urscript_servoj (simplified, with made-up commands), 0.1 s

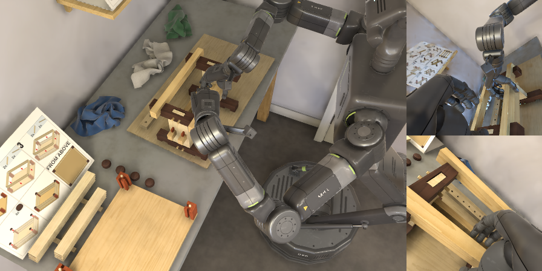R joints 100 9 -88 93 63 -96 90, 496 35 235, -5 -2 -100, 98 -17 -4, 49, tips 15 15 125, 21 79 126, 5 79 126, -13 79 121, -28 79 110. L joints 70 52 -25 94 113 -84 -38, 469 232 392, 23 -38 -90, -18 89 -42, 41, tips 15 -19 125, 21 -74 126, 5 -75 126, -13 -75 121, -27 -77 110. Torso joints 292. Base. Camera 296 849 1223, 17 -53 -83, -97 -25 -3
right: servoj([1.7512, 0.1639, -1.5345, 1.6196, 1.1074, -1.6736, 1.5766])
right: rq_move(125)
right: set_thumb([0.015, 0.015, 0.125])
right: set_index([0.021, 0.079, 0.126])
right: set_middle([0.005, 0.079, 0.126])
right: set_ring([-0.013, 0.079, 0.121])
right: set_little([-0.028, 0.079, 0.110])
left: servoj([1.2292, 0.9141, -0.4387, 1.6336, 1.9697, -1.4724, -0.6603])
left: rq_move(147)
left: set_thumb([0.015, -0.019, 0.125])
left: set_index([0.021, -0.074, 0.126])
left: set_middle([0.005, -0.075, 0.126])
left: set_ring([-0.013, -0.075, 0.121])
left: set_little([-0.027, -0.077, 0.110])
set_torso([0.292])
set_base([0.000, 0.000, 0.0000])

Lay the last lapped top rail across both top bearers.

right: rq_move(120)
right: set_thumb([0.015, 0.014, 0.125])
right: set_index([0.021, 0.080, 0.126])
right: set_middle([0.004, 0.080, 0.126])
right: set_little([-0.028, 0.081, 0.109])
left: set_index([0.021, -0.075, 0.126])
left: set_little([-0.028, -0.076, 0.110])
set_base([0.000, 0.000, -0.0001])
